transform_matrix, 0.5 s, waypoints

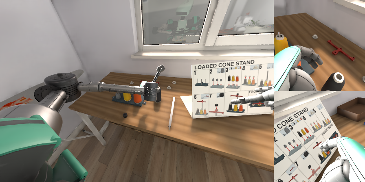R 551 -129 238, 46 55 -70, 77 -64 1, 96, tips 15 -12 123, 23 106 124, 6 106 125, -10 40 66, -21 39 60. L 582 238 138, 70 -16 -70, -23 -97 -1, 57, tips 15 -11 124, 24 -83 125, 6 -83 126, -10 -40 66, -21 -39 60. Base. Head 33 28. Camera 164 49 483, 63 47 -61, 53 -84 -11
right matrix: 0.445 0.768 0.460 0.551 0.541 -0.640 0.546 -0.129 0.714 0.006 -0.700 0.238; gripper: 0.096; thumb: 0.015 -0.012 0.123; index: 0.023 0.106 0.124; middle: 0.006 0.106 0.125; ring: -0.010 0.040 0.066; little: -0.021 0.039 0.060
left matrix: 0.680 -0.229 0.696 0.582 -0.168 -0.973 -0.155 0.238 0.713 -0.012 -0.701 0.138; gripper: 0.057; thumb: 0.015 -0.011 0.124; index: 0.024 -0.083 0.125; middle: 0.006 -0.083 0.126; ring: -0.010 -0.040 0.066; little: -0.021 -0.039 0.060
base: 0.000 0.000 0.000
head: 0.569 0.493

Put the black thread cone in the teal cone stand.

right ring: -0.011 0.040 0.067; little: -0.021 0.038 0.060
left matrix: 0.680 -0.229 0.696 0.628 -0.169 -0.973 -0.156 0.225 0.713 -0.011 -0.701 0.087; gripper: 0.063; thumb: 0.015 -0.008 0.124; index: 0.024 -0.086 0.125; middle: 0.006 -0.086 0.126; little: -0.021 -0.039 0.059
